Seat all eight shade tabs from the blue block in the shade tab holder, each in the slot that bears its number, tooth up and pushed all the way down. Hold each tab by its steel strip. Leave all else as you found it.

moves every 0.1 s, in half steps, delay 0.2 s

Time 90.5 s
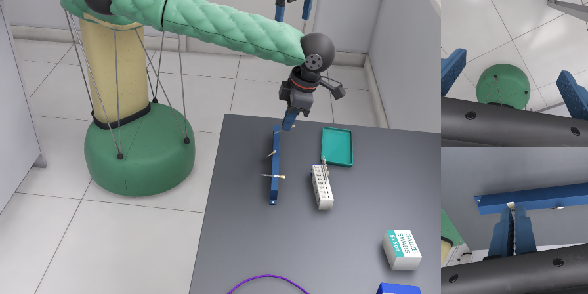C539 R549672480490599508496508400005e433600515 L558641566500600500428500431110e599598685

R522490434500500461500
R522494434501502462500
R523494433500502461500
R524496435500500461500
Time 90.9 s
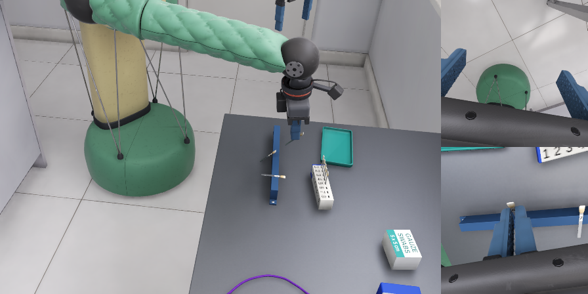C539 R554670467517598508499509400005e426605512 L558641566500600500428500431110e599598685

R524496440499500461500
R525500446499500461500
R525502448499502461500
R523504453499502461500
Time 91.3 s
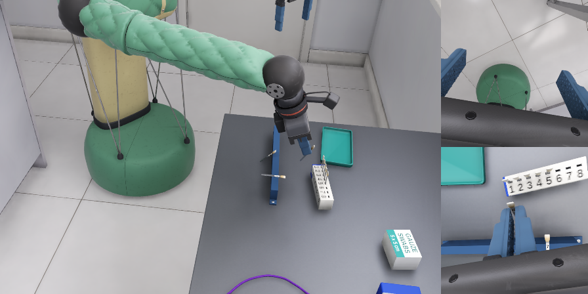C539 R559669453543590508501509400005e423613511 L558641566500600500428500431110e599598685

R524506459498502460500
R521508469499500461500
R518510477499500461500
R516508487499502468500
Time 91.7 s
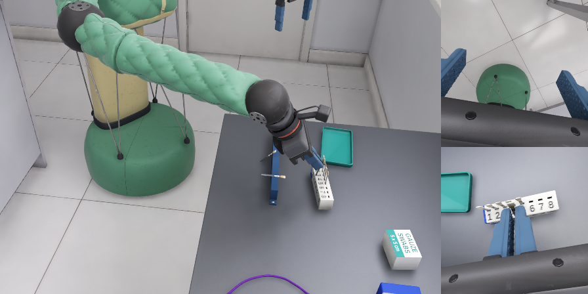C539 R564671443566574507502507400005e421624510 L558641566500600500428500431110e599598685

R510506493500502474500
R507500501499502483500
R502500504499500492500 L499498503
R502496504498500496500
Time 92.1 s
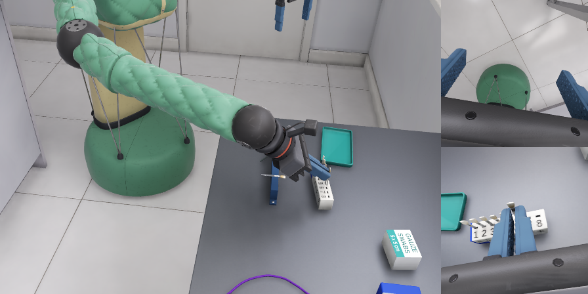C539 R567673439580559506503506400005e419633511 L558641566500600500428500431110e599598685

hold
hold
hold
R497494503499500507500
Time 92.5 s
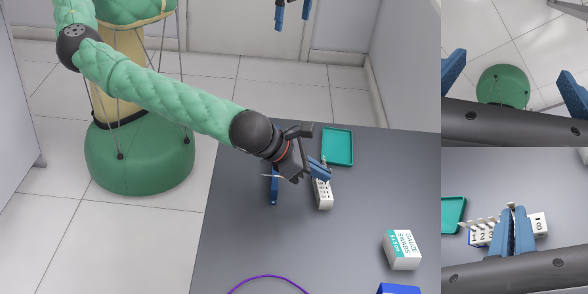C539 R567674439582557506503506400005e418634511 L558641566500600500428500431110e599599685

R495492504500500515500
R498490505499498513500
R501494506499500509500
R500498504500500504500
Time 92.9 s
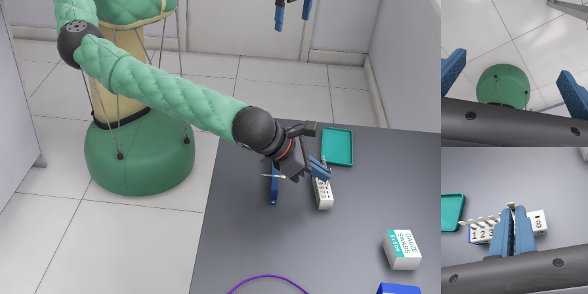C539 R567673439578563506503506400005e420630511 L558641566500600500428500431110e599599685

hold
R498496501
hold
hold
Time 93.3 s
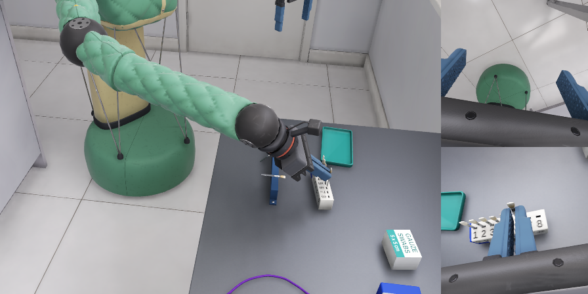C539 R567674439576564506503506400005e422630511 L558641566500600500428500431110e599599685

R500496504
R499500503
R499502503
R497502503
R498500505
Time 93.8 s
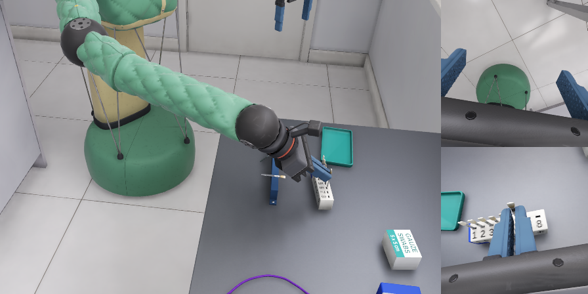C539 R567674439576564506503506400005e422630511 L558641566500600500428500431110e599599685

R497500503
R499500503
hold
hold
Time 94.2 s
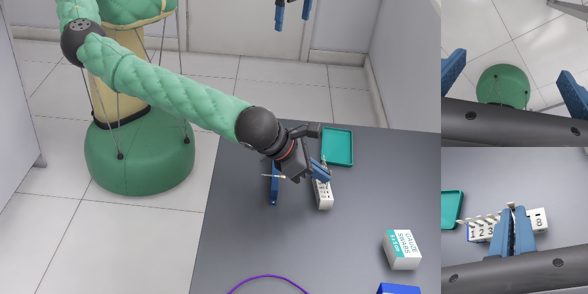C539 R567675439576564506503506400005e422631511 L558641566500600500428500431110e599599685

hold
R497498503499500498500
R497502503499500494500
R497506503
R497508503499500498500
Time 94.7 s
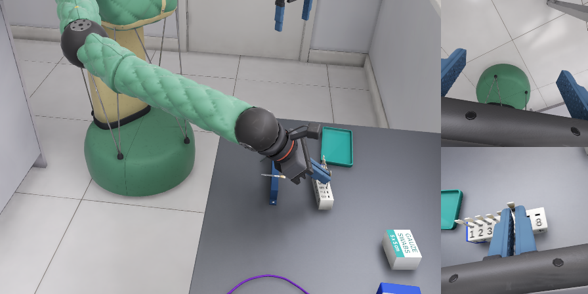C539 R567676439577563506503506400005e421632511 L558641566500600500428500431110e599599685

R500506504496500502500
R500510504494500502500
R502508504494500502500
R500504504497500503504
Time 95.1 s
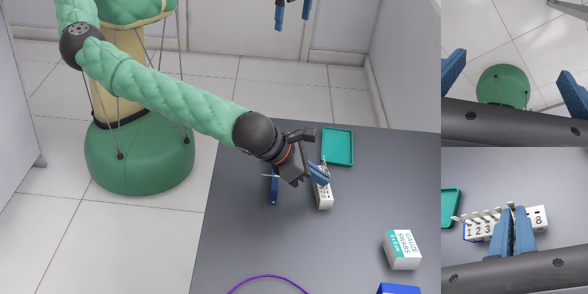C539 R567678440578563505503504400005e420633511 L558641566500600500428500431110e599599685

R499498503
hold
hold
hold
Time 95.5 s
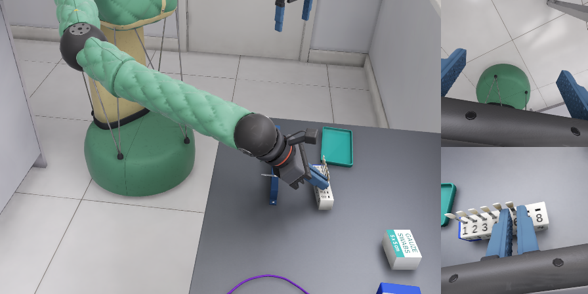C539 R567680440577564505504503400008e421633511 L558641566500600500428500431110e599599685

hold
hold
hold
hold
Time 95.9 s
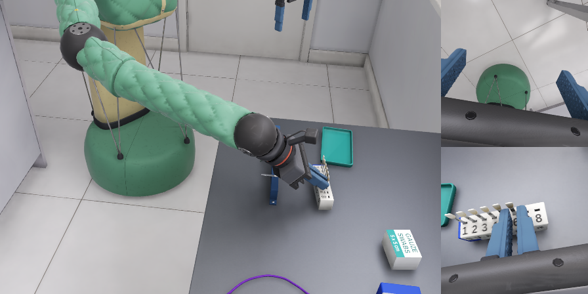C539 R567680439577564505503503400008e421633511 L558641566500600500428500431110e599599685

R493494503e524500509
R486492504498502501505e515502504
R479486502499502509500e518490505 L499496503
R475486508501502522500
R465480509500502530500
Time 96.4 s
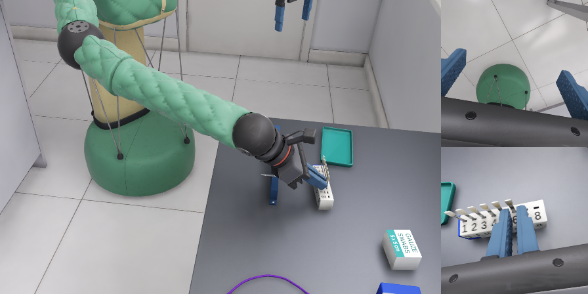C539 R565679439576564504503502400008e418631510 L558641566500600500428500431110e599598685

R454480513501504537500
R444484516501504539500
R439488520501504539500
R438494522501504539500
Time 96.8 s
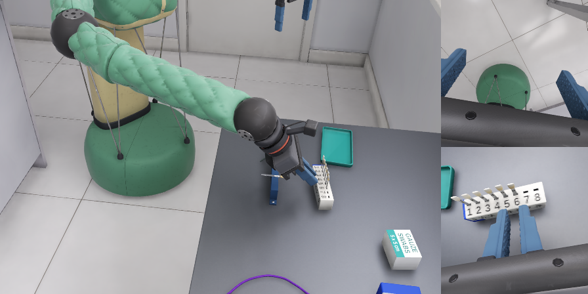C539 R557677441560580503500504400013e416619509 L558641566500600500428500431110e599598685

R438498522500506539500
R439502520500506539500
R443506520500504539500
R454510520500504539500
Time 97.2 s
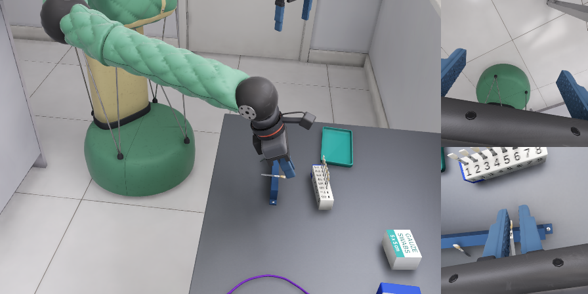C539 R544677445537593501495504400013e414610508 L558641566500600500428500431110e599598685

R463512516499506538500
R475512513499504533500
R486510508498504527500
R494504507499502518500
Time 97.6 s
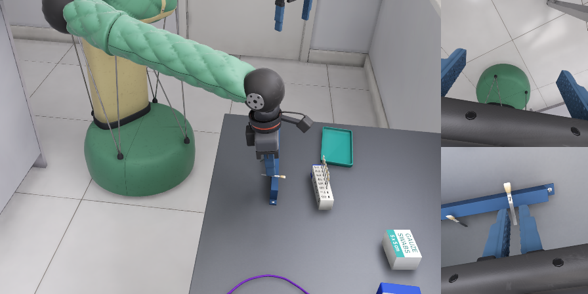C539 R535680448511599500490502401013e419606510 L558641566500600500428500431110e599598685

R498500505499500509500
hold
hold
hold
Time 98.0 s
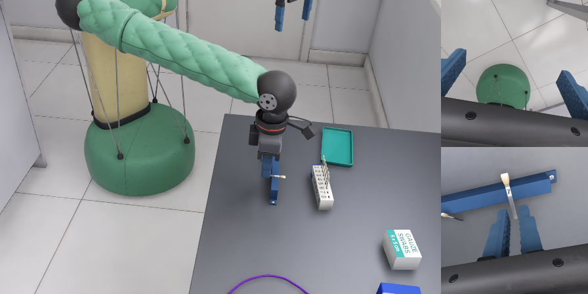C539 R534681449500600500489500401013e423606511 L558641566500600500428500431110e599598685

hold
hold
R500504504
R500510504
R499510503
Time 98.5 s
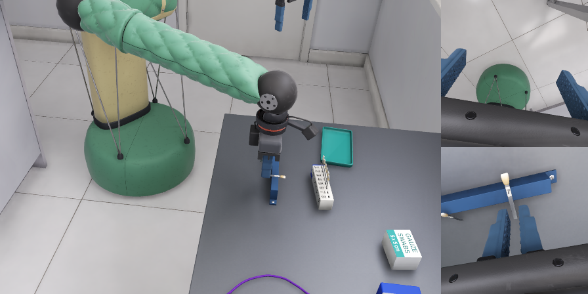C539 R534682449500600500489500401013e424606511 L558641566500600500428500431110e599598685

R499504503
R499500503
hold
R499496503500502500494
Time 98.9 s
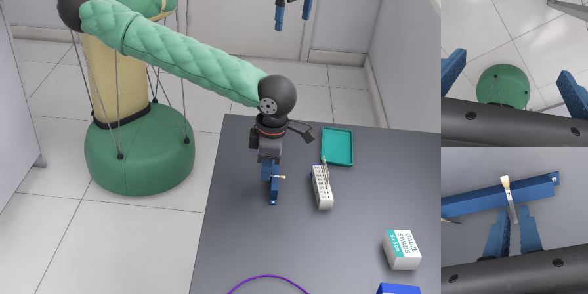C539 R534684449500600500489500401013e424607511 L558641566500600500428500431110e599598685

hold
hold
hold
hold
hold
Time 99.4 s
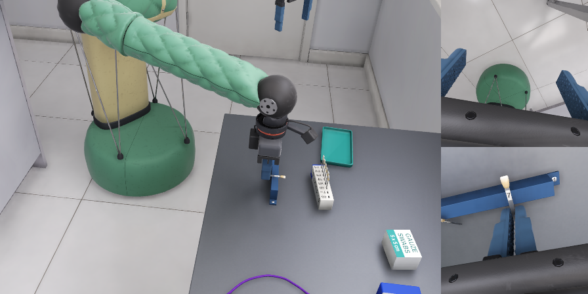C539 R534684449500600500488500401005e424607511 L558641566500600500428500431110e599598685

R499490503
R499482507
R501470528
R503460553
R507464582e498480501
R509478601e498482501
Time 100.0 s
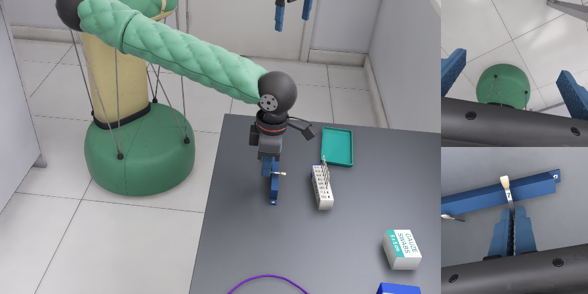C539 R535680452500600500488500401005e421604510 L558641566500600500428500431110e599598685

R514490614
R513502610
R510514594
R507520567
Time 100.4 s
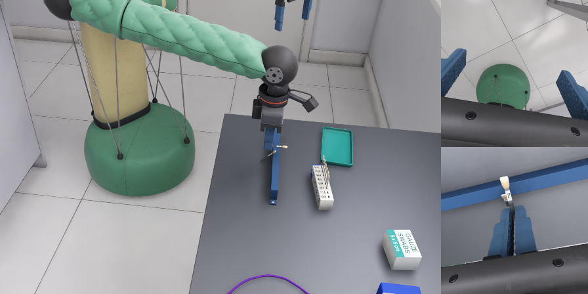C539 R537676473500600500488500401005e416599510 L558641566500600500428500431110e599599685

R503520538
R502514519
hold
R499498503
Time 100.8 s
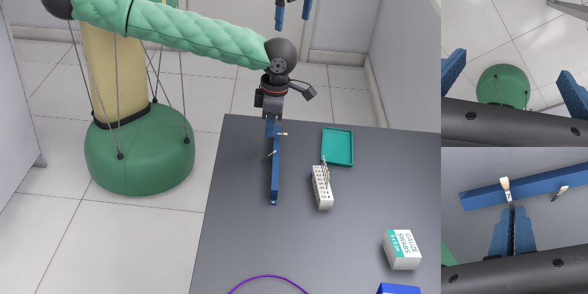C539 R539681485500600500488500401005e416600509 L558641566500600500428500431110e599599685

hold
hold
R498502501500500511500
R498506501502500519500
R500508504502500514500
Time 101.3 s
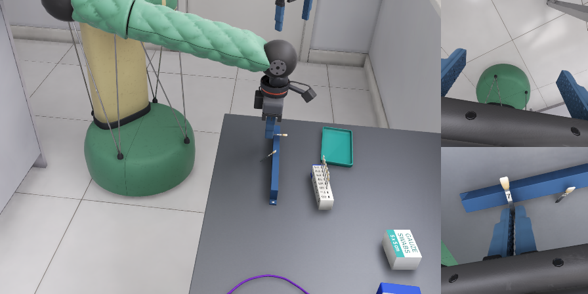C539 R539682485500600500488500401005e418600510 L558641566500600500428500431110e599599685

R499506503501500506508
hold
R496496502
hold
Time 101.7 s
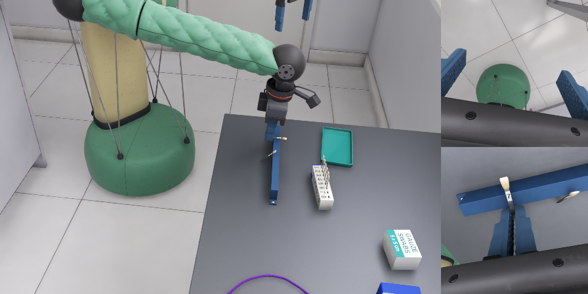C539 R539684485491600502488501401005e422600511 L558641566500600500427500431110e599599685

hold
hold
hold
R498498501
R497498499
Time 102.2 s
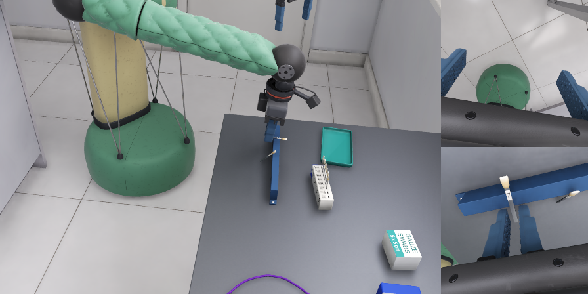C539 R539684485491600501488500401013e422600511 L558641566500600500428500431110e599599685

hold
hold
hold
R499484503
R499474503499500503500
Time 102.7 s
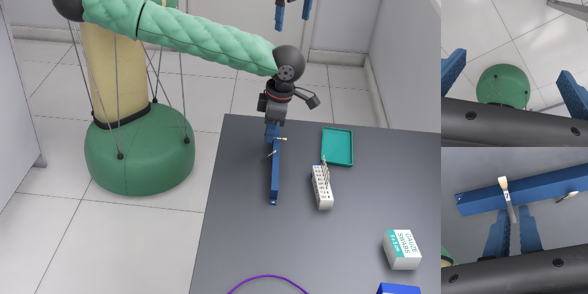C539 R539684485491600501488500401013e422601511 L558641566500600500428500431110e599599685

R501472502499500509500
R503478501501500517500
R507484501502500525500
R512488502503500532500
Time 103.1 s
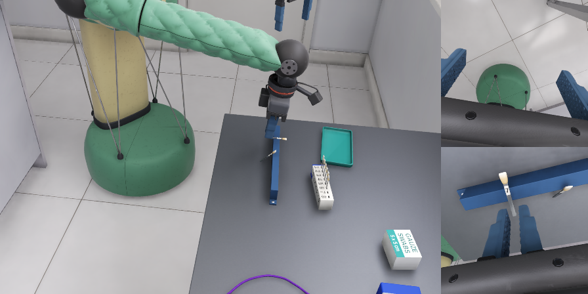C539 R539679485485599502488500401013e425598512 L558641566500600500428500431110e599599685

R516490502503498533500
R516494502503498532500
R513498501503500532500
R512500502503500532500
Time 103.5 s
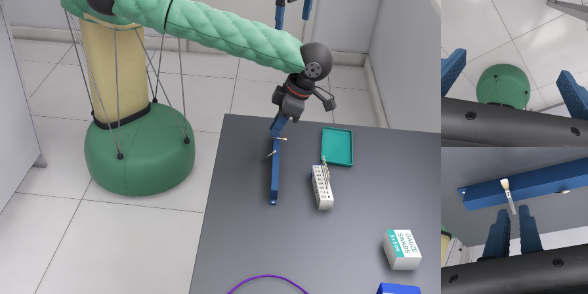C539 R542678484463593504489500401013e443600520 L558641566500600500427500431110e599599685

R507504501501500528500
R503504503501500522500
R498500501501498513500
R494500502501498506500
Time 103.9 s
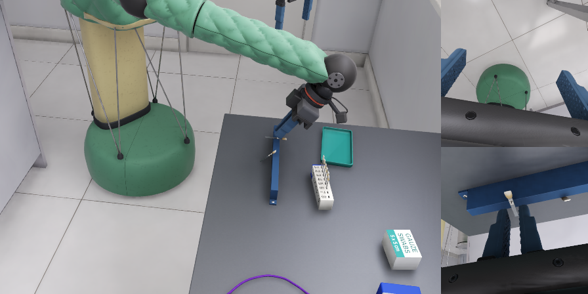C539 R544679484446584507488500401013e458605528 L558641566500600500428500431110e599599685

R494498501499500503500
hold
hold
R496500502
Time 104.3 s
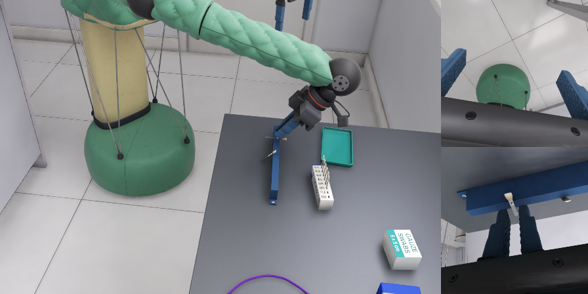C539 R544679484443582506489500401013e460606530 L558641566500600500428500431110e599599685

hold
R496498502
R496496502
hold
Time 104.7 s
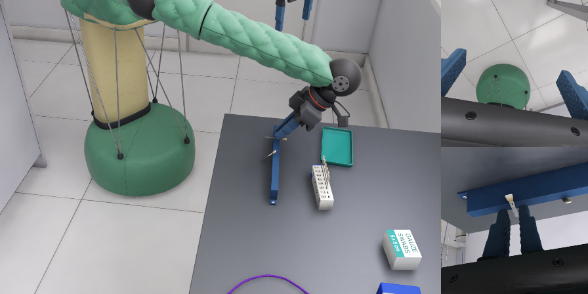C539 R544680484443582506489500401013e460606530 L558641566500600500428500431110e599599685

hold
R496504502
R496510502
R497510503
R496504502
R496500502
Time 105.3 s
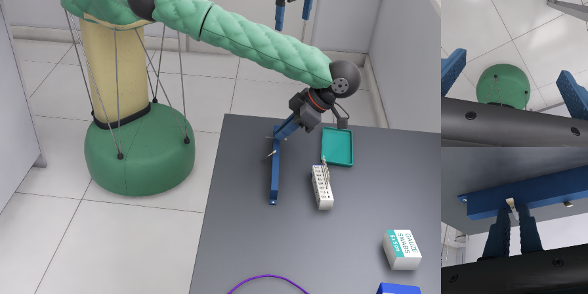C539 R545682484443582506489500401013e460607530 L558641566500600500428500431110e599599685

R496498502500500500494
hold
hold
hold
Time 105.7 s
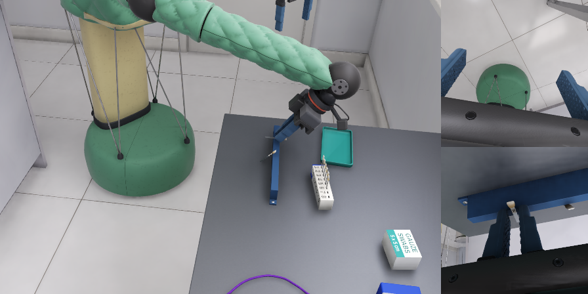C539 R545682485443582506489500401006e461608530 L558641566500600500428500431110e599599685

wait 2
R496492502
R496486502499500498500
R497480499500500489500
R496478495501500478500
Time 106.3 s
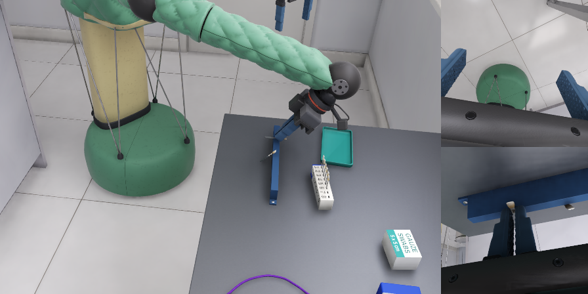C539 R545681485443582506489500401005e460607530 L558641566500600500428500431110e599599685

R496476486502500469500
R500476480502500464500
R508474473501500462500
R510478467501500462500e471502482
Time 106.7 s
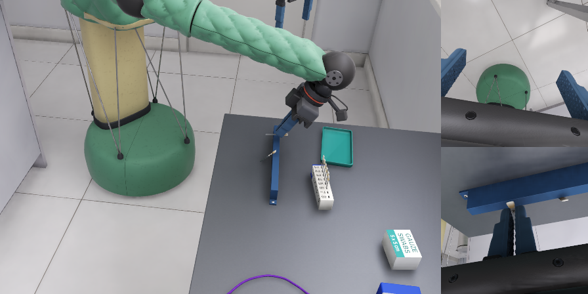C539 R545677483457590506489502401005e449602523 L558641566500600500428500431110e599599685

R513480460500500461500
R515480454502500460500
R517482449501500462500
R520486446500500461500
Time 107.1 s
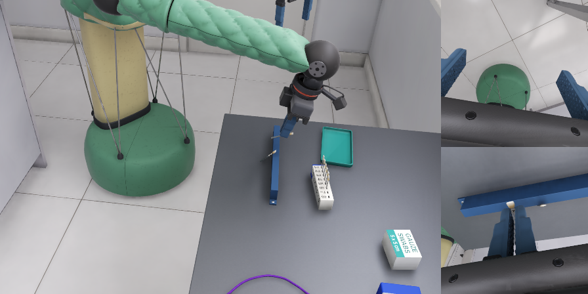C539 R548673475483598507491505401005e438599517 L558641566500600500428500431110e599599685

R522488445500498461500
R519490444499498463500
R523492442499500461500
R524494444499500461500
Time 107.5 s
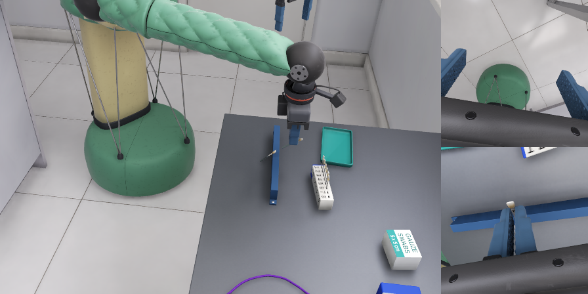C539 R552671463511599507493508401005e430603514 L558641566500600500428500431110e599599685

R524496444499500461500
R527496447499500461500
R525500452499500461500
R526502454499500461500
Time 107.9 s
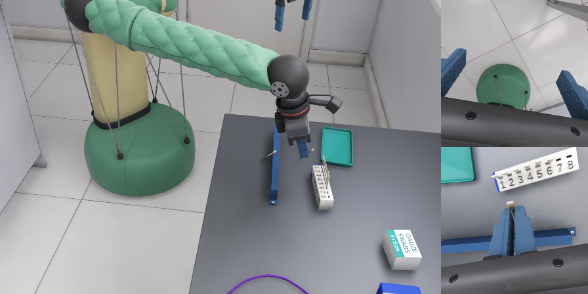C539 R557670451537593506496509400005e427611512 L558641566500600500428500431110e599599685

R523506457499500461500
R523506466497500462500
R520508472496500460500
R520508481497500462500
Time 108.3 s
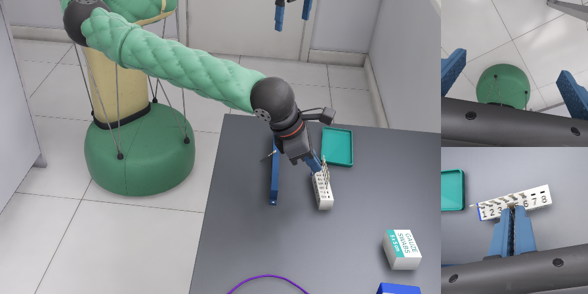C539 R563671440561579506498508400005e425621511 L558641566500600500428500431110e599599685

R514508487498502466500
R511506495498502475500
R506502499497500484500
R504498505499500492500
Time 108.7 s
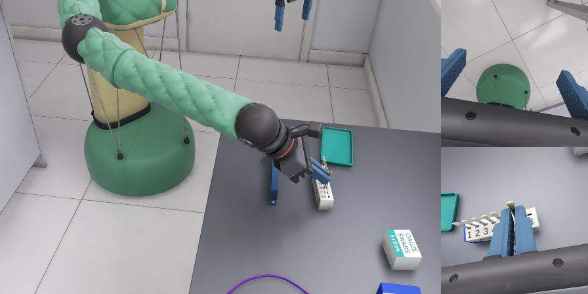C539 R567673436578562504499507400005e421631511 L558641566500600500428500431110e599599685

R500496504500500496500
R500494504
hold
hold
